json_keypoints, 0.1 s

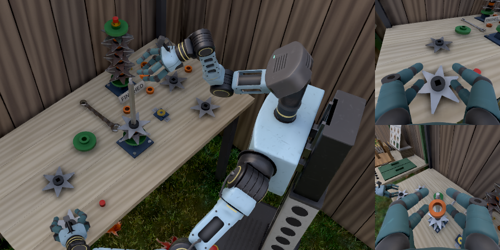R 535 14 420, 74 44 -50, 51 -86 0, 31, tips 19 -24 131, 19 24 131, -19 24 131, -19 -24 131. L 584 465 79, 67 -55 -50, -63 -78 0, 53, tips 19 35 131, 19 -35 131, -19 -35 131, -19 35 131. Base. Camera 20 885 1429, 22 -57 -79, -90 -43 5
{"right": {"points": [445.9, -38.4, 480.6, 522.1, 36.4, 420.2, 548.2, -7.5, 420.4], "thumb": [18.6, -23.7, 131.3], "index": [18.6, 23.7, 131.3], "middle": [-18.6, 23.6, 130.7], "ring": [-18.6, -23.8, 131.3]}, "left": {"points": [503.6, 530.6, 139.4, 560.8, 436.7, 79.1, 607.2, 493.6, 79.2], "thumb": [18.6, 35.0, 131.2], "index": [18.6, -34.7, 131.0], "middle": [-18.6, -35.0, 131.3], "ring": [-18.6, 34.8, 131.1]}, "base": [0.0, 0.0, 0.000]}

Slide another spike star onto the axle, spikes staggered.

{"right": {"points": [466.1, -27.3, 480.0, 542.4, 47.5, 419.6, 568.5, 3.5, 419.7], "index": [18.6, 23.6, 131.3], "middle": [-18.6, 20.9, 131.0], "ring": [-18.6, -20.9, 130.7]}, "left": {"points": [510.0, 524.4, 124.4, 567.2, 430.3, 64.0, 613.6, 487.3, 64.1], "thumb": [18.6, 34.8, 131.1], "index": [18.6, -35.0, 131.1], "middle": [-18.6, -35.3, 131.3], "ring": [-18.6, 35.2, 131.2]}, "base": [0.0, 0.2, 0.000]}
